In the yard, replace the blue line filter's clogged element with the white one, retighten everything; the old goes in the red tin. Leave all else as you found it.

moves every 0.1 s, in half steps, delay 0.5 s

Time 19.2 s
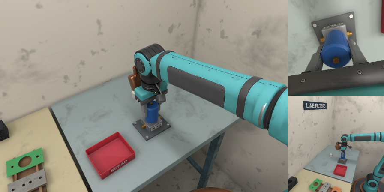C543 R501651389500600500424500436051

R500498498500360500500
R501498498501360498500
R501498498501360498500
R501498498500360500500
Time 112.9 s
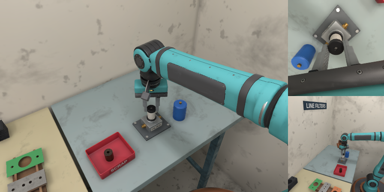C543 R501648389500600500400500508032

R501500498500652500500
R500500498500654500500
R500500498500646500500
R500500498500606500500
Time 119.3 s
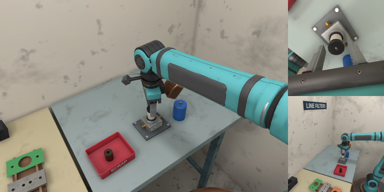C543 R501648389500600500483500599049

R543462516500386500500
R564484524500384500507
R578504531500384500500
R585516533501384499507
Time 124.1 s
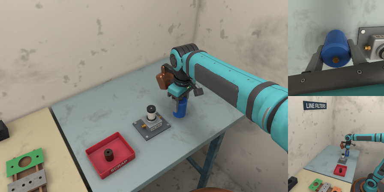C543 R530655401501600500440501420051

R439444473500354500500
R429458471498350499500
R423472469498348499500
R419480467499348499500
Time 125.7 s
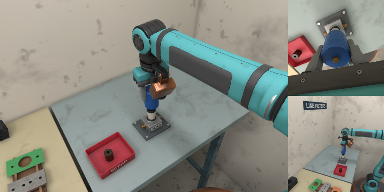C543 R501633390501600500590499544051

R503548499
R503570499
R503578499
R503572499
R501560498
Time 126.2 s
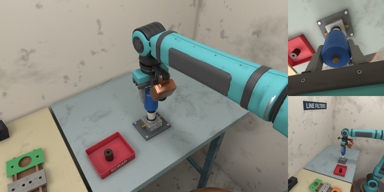C543 R500634389500600500589500546051

R501540498
hold
hold
hold
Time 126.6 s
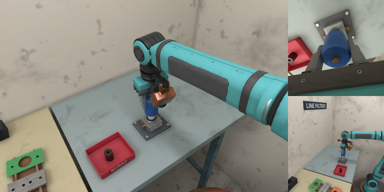C543 R501643389500600500589500546051

hold
R502502501500546500500
R502502501500594500500
R502502501500630500500
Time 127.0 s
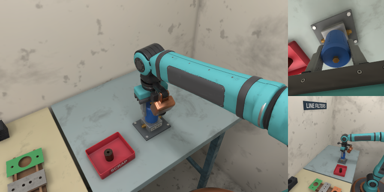C543 R501651389500600500589500546051

R502502501500646500500
R502502500500650500500
R502502500500654500500
R502502499500654500500
R502502499500654500500
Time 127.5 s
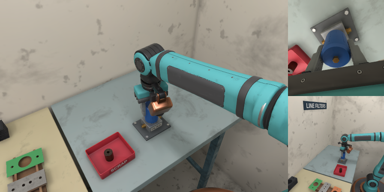C543 R501651389500600500598500520051

R503502500500654500500
R503502500500654500500
R502502501500654500500
R502502500500654500500
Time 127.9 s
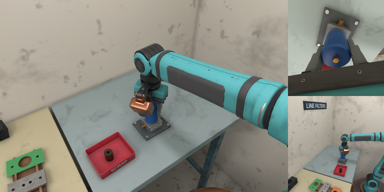C543 R501651389500600500582500442051

R502500500500654500500
R502500500500654500500
R502500499500654500500
R502500499500654500500
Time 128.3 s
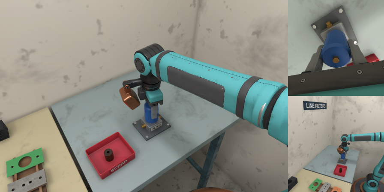C543 R501651389500600500522500403051

R503500500500654500500
R503500499500652500500
R502500501500652500500
R502500500500652500500
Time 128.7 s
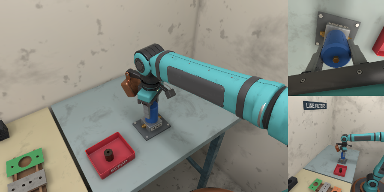C543 R501651389500600500435500424051

R502500500500652500500
R502500499500652500500
R502498499500652500500
R502498499500654500500
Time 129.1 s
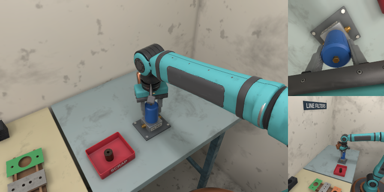C543 R501651389500600500400500498051

R503498500500654500500
R502498501500654500500
R502498500500652500500
R502498500500644500500
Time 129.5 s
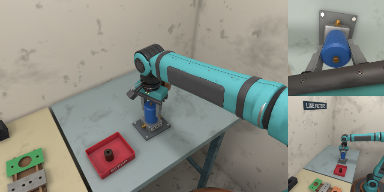C543 R501651389500600500424500565051

R502498500500606500500
hold
R502498499500526500500
hold
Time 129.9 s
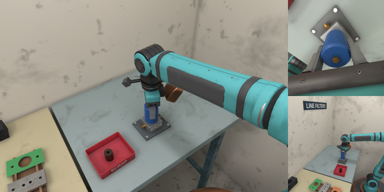C543 R501652389500600500509500600051

hold
hold
R503498500500496500513
R503498500500486500500
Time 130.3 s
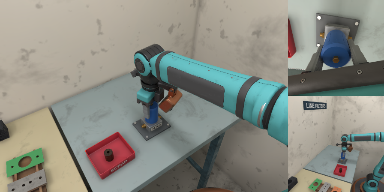C543 R501652389500600500558500581051

R502498499500448500500
R500498500500406500500
R500500500500374500500
R500500500500358500500
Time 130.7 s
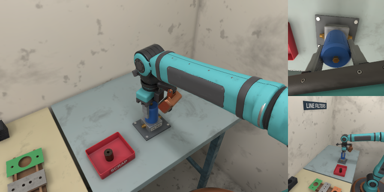C543 R501652389500600500561500579051

R501500498500352500500
R500498498500350500500
R500498498502348500500
R500498500502348501500
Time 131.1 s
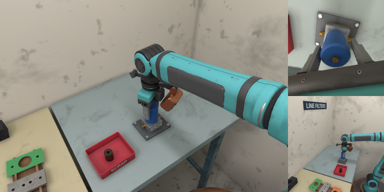C543 R501651389500600500542500591064

R501500498500348500500
R501500499500350500500
R502500499500350500500
R502498499500350500500
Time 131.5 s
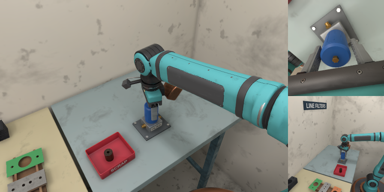C543 R501652389500600500466500594064

R502498500500348500500
R502498500500348500500
R500498498500348500500
R501500498499350502500
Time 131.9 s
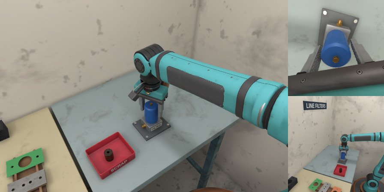C543 R501652389500600500407500538064

R501500498499350502500
R502500499500350500500
R500498500500348500500
R500498500500348500500
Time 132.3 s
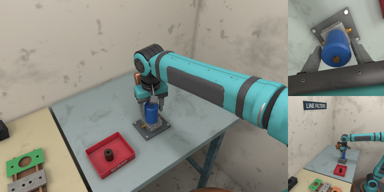C543 R501651389501600500409501458064

R500498500500348500500
R502500498500350500500
R503500499500350500500
R501500498498350499500
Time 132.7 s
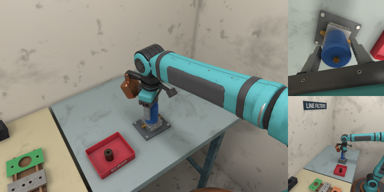C543 R501652389500600500480500402064

R500498500499348499500
R500498500500348500500
R500498500500348500500
R502500498500356500500
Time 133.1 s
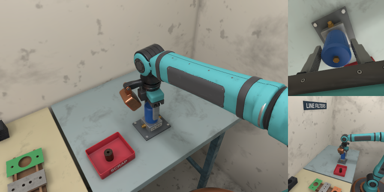C543 R501651389500600501558500419064

R502500498500392500500
R500500498500442500460
R500498500500516500460
R500498500500578500460
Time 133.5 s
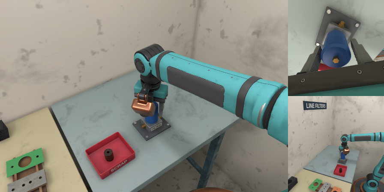C543 R501651389500600500598500478064

R502500501500622500490
R502500501500644500490
R502500500500652500490
R502500500500654500500
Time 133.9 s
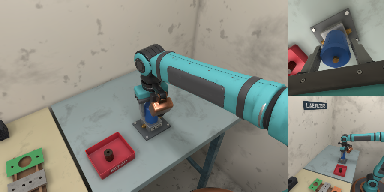C543 R501652389500600500591500541054

R502500499500654500500
R502500499500654500500
R502500499500654500500
R503500500500654500500
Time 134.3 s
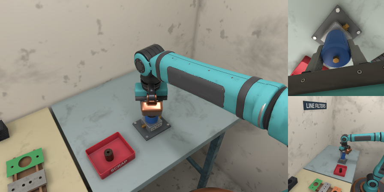C543 R501652389500600500600500491051

R503500499500654500500
R502500500500654500500
R502500500500652500500
R502500500500652500500
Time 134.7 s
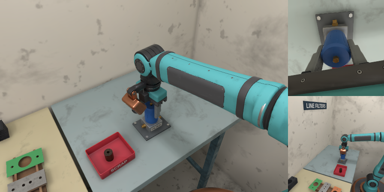C543 R501652389500600500560500420051

R502500499500652500500
R502500499500652500500
R501500499500652500500
R503500499500652500500
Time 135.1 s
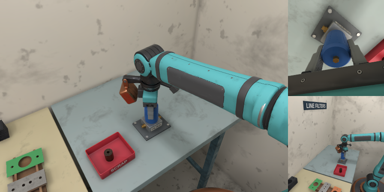C543 R501652389500600500481500402051

R502500501500654500500
R502500500500654500500
R502500500500654500500
R502500499500652500500
